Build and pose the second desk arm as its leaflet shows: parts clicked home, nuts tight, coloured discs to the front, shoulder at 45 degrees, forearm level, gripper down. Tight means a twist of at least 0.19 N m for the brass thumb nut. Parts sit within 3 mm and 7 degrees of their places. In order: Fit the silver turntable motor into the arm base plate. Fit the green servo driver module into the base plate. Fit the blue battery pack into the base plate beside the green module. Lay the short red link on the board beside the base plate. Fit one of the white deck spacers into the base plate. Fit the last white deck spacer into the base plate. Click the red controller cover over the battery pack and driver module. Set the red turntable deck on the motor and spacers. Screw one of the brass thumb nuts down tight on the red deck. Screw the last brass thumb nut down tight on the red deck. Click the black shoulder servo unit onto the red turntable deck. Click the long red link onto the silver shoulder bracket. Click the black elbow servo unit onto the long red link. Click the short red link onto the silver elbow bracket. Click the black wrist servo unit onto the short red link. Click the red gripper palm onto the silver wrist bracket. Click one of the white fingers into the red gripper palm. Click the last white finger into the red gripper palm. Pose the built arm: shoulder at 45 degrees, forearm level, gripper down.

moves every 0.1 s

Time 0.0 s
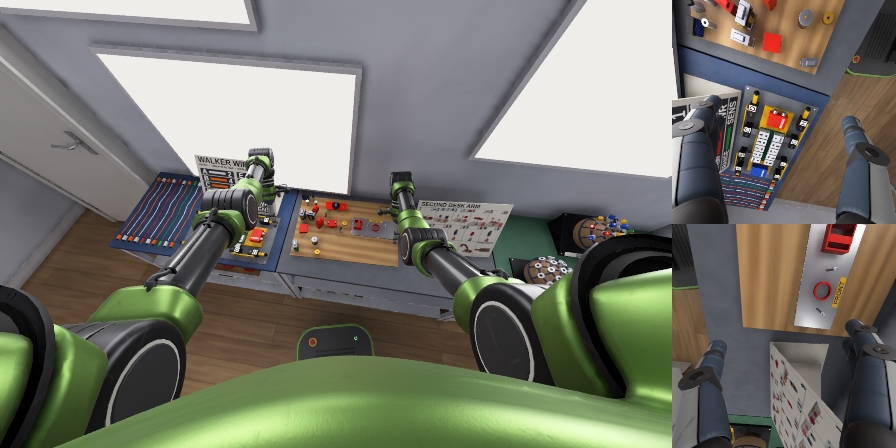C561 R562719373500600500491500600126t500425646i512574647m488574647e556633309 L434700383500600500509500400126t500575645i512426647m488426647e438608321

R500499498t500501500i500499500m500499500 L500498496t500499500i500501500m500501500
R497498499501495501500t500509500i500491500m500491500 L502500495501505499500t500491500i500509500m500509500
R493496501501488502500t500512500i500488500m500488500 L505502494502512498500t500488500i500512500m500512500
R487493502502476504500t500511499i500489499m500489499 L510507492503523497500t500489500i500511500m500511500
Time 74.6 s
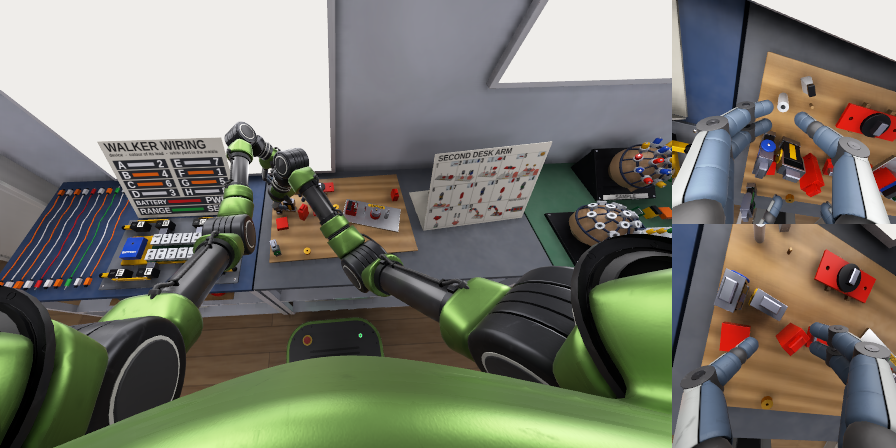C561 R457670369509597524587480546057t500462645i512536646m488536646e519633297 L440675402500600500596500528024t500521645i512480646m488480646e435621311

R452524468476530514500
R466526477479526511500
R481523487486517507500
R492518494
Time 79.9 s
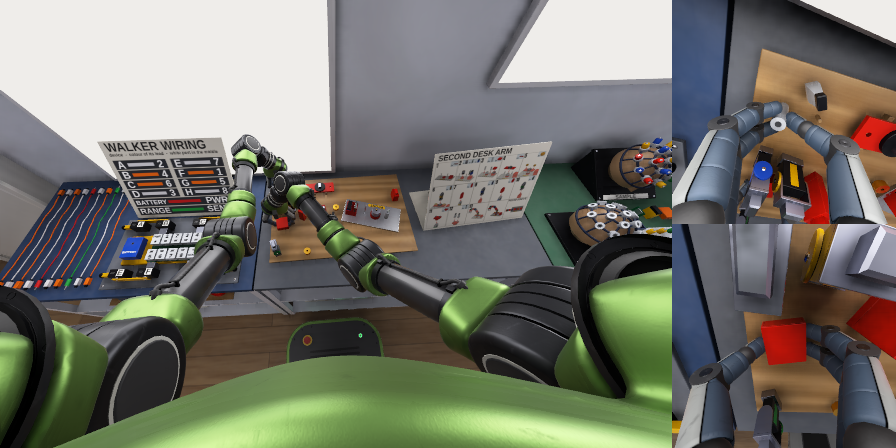C561 R445690361500600500598500522037t500474644i512528646m488528646e517632297 L441686402499600500596500528002t500509643i512489645m488490645e435622311

hold
Lm500516493
hold
Lt500484492i500515493m500515493
Lt500485492
Lt500485493m500514494
Li500514494
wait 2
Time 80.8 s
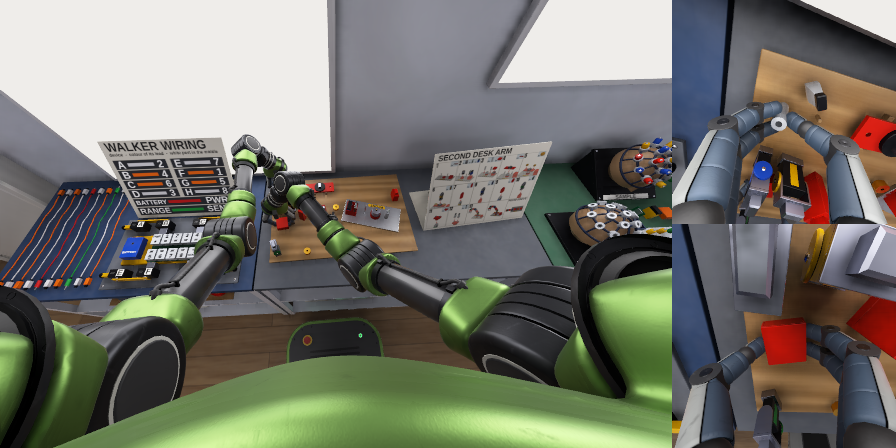C561 R445690361500600500598500522037t500474644i512528646m488528646e517632297 L441686402499600500596500528003t500509644i512489645m488490645e435622311

R501492499
R502483500 Lt500486494
R507467502498499500500
R515452505496499500500 L501497499
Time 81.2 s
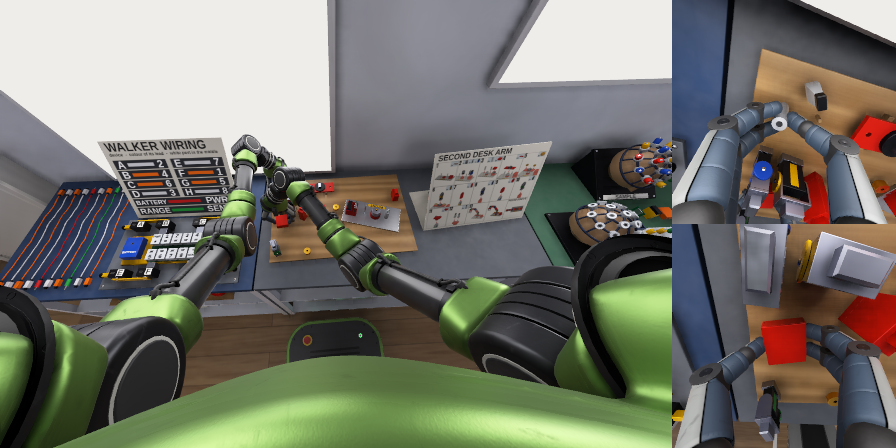C561 R446684361500600499598500522037t500474644i512528646m488528646e517632297 L441686402499600500596500528003t500510644i512490645m488490645e435622311

R532445511495500500500 L501492499t500486493i500513494m500513494
R549448515494502500500 L501486499500501500500t500487494m500512495
R566461516494504500500 L503478499503508501500i500512495
R577475515495507501500 L506472500507517503500
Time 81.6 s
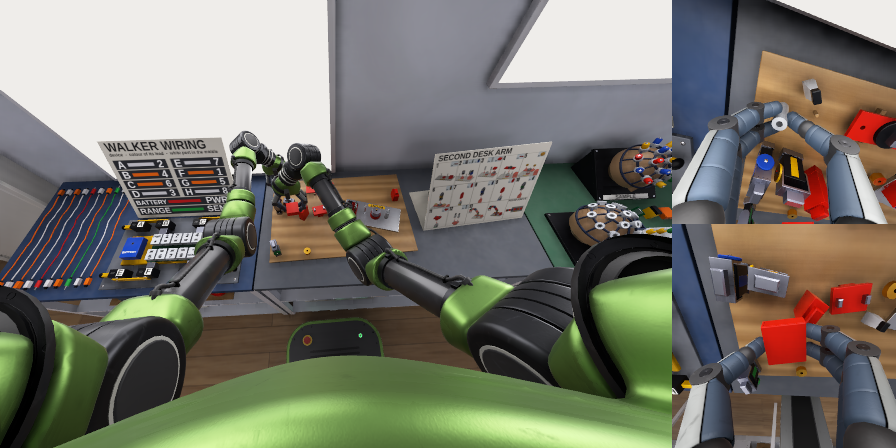C561 R462669366499600493598502520037t500474644i512528646m488528646e522632301 L441681402499600502597500524003t500510644i512490645m488490645e435622310

R583488513497510501500 L512470504514531505500
R586497510499513501500 L519473508519544508500
R587502507501515501500 L526479512522552509500
R587504504503517501500 L533485514522555510500
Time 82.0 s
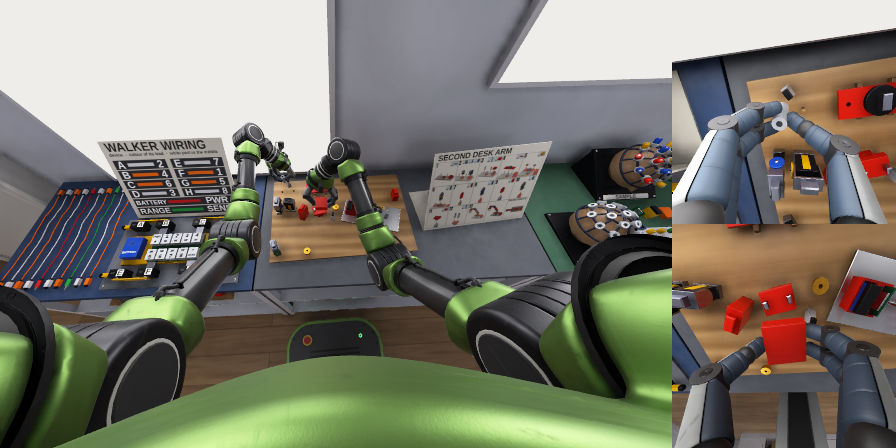C561 R489668370496600493600504505037t500474644i512528646m488528646e535638298 L447673405496597524597509477003t500510644i512490646m488490645e438624310

R586505501506519500500 L539493515522555511500t500488495
R586505499507520500500 L542499514521555511500
R586505496509521499500t500530487 L546504510520555512500
R585504495510522499500 L548506507519555512500m500511495
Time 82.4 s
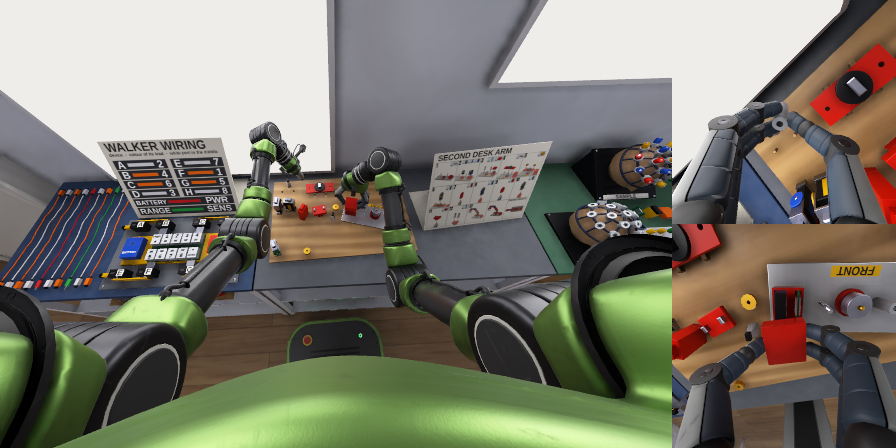C561 R516669370495600502598506483037t500474644i512528646m488528646e547645288 L460673411506589546565531431003t500510644i512490645m488490645e443623311

R585504492511524499500 L551508503518555513500
R585503490512524498500 L552508500517555513500
R584502488513525498500 L552506495515556514500
R581501488513525497500 L552504491514556514500t500489495i500511495
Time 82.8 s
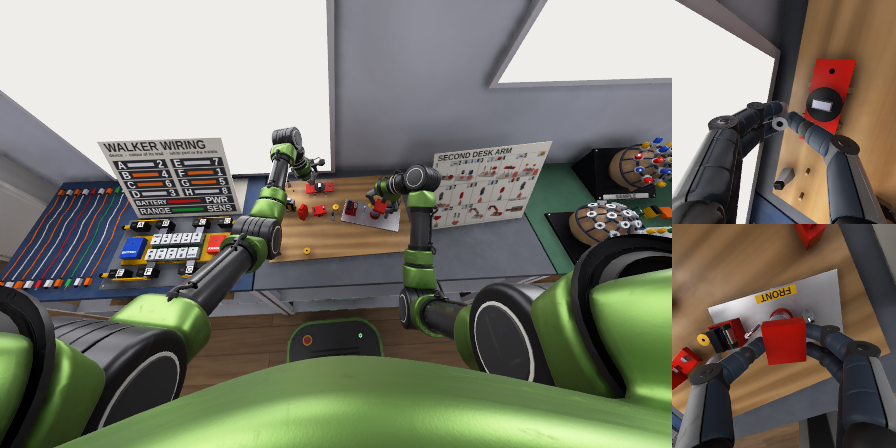C561 R543670368498599516590509458037t500474644i512528646m488528646e554650274 L477675411524582552509552415003t500510644i512490645m488490645e451622311

R572500488512523497500 L551502487513557514500
R561500489511519497500 L550501483512557515500
R544499491508515497500 L547498480511558515500
R530500493506510498500 L545495477510558515500
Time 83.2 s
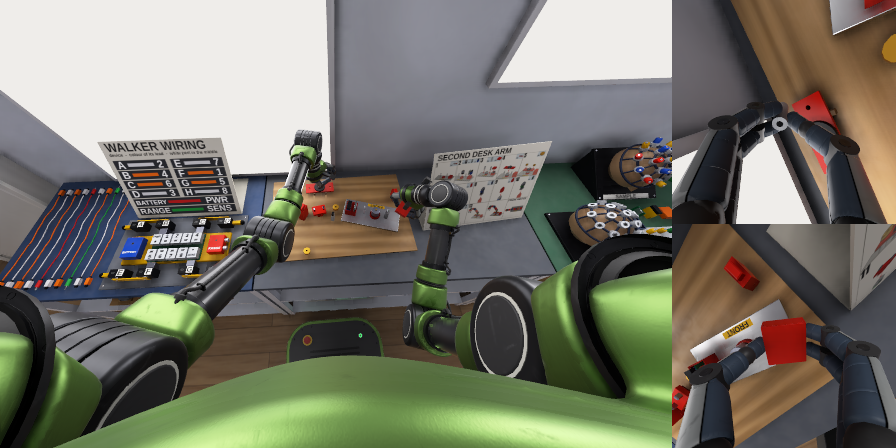C561 R563670366504596527580513441037t500474644i512528646m488528646e556652263 L493676406542581542450559436003t500510644i512490645m488490645e458622310

R517499496 L543493474510558515500
R508499498502503499500 L541491471509558516500
L540490468508558516500
L538488467508558517500
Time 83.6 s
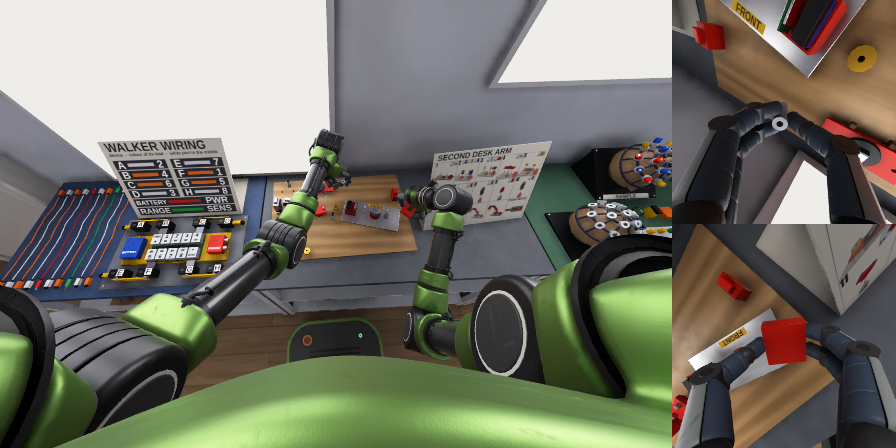C561 R566670365506595529578513439037t500474644i512528646m488528646e556652261 L507673397547586520414550488003t500510644i512490645m488490645e466623307

L537487466508558518500
L535485465507558519500
Rt500530488m500471489 L534484465507558520500
L532484465507558520500
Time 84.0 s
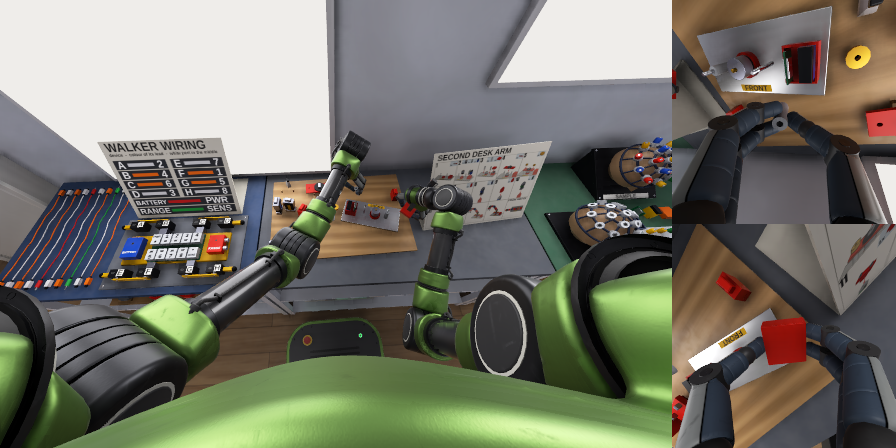C561 R566670365506595529578513439037t500474644i512528646m488528646e556653261 L519669386534594500418530548003t500510644i512490645m488490645e474624302

L529485467507559521500
L526486469507557522500
L520488476506549520500
L513492483505539516500
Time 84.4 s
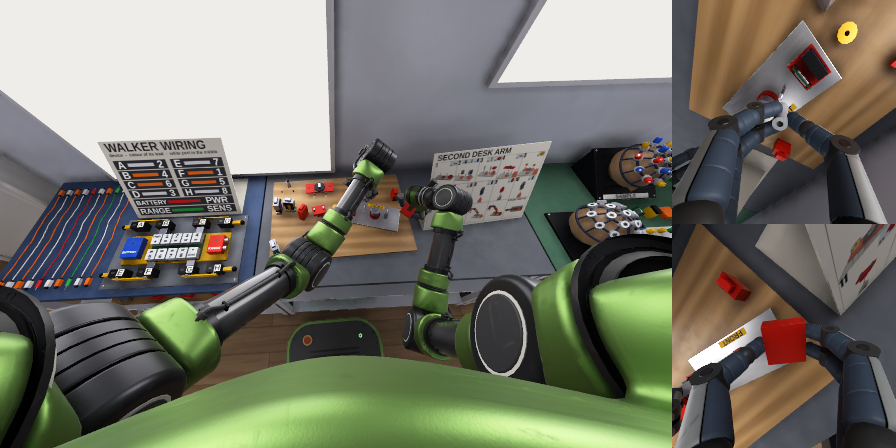C560 R566670365506595529578513439037t500474644i512528646m488528646e555653261 L526665377509599493456510589003t500510644i512490645m488490645e480626296

L506500491504524511500
L502506495502513505500
L500507497
hold
